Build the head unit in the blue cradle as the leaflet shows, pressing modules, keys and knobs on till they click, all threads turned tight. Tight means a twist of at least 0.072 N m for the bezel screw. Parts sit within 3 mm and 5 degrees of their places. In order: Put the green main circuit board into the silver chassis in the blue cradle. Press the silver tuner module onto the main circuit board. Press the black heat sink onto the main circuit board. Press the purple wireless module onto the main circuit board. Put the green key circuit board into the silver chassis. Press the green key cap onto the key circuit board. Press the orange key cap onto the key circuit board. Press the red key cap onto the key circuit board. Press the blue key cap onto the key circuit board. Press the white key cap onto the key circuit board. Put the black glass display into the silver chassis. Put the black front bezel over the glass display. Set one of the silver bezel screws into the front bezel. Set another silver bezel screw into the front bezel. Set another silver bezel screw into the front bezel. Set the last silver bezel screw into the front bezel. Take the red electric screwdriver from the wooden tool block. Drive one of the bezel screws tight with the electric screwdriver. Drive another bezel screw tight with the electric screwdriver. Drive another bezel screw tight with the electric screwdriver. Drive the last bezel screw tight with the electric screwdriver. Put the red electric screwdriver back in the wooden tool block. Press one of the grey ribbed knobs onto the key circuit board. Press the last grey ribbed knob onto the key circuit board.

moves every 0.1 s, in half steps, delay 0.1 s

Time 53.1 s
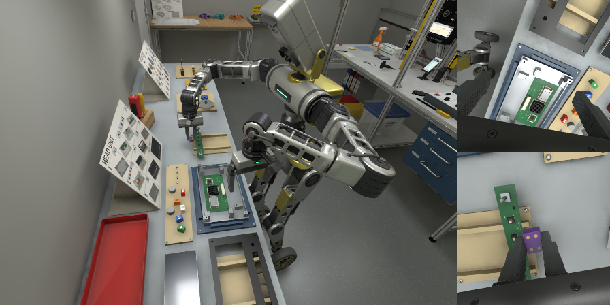C540 R466679483500600500404500472021e484620552 L523642379500600500407500464110e589599351

R545492402500506500500
R545492402500506500500
R545496402500506500500
R544500404498508500500
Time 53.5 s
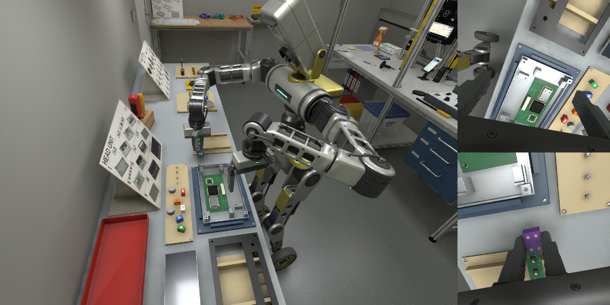C540 R477677458500600501403500477021e480622527 L523642379500600500407500464110e589599351

R543506409498508500500
R539514411
R534526423500502500500
R528538439
